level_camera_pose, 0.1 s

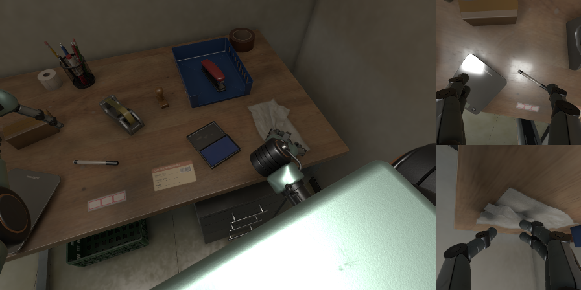R 223 609 413, 44 64 63, -82 1 57, 38, tips 0 -28 145, 12 27 146, -12 27 146. L -493 487 350, 0 100 0, 88 0 47, 126, tips 0 75 145, 12 -74 147, -12 -74 147. Camera 647, 0 84 55, 100 0 0
R556652353544564563418501557038t500500500i500500500m500500500 L377622337500600500588500547126t500500500i500500500m500500500

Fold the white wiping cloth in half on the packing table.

Ri500501500
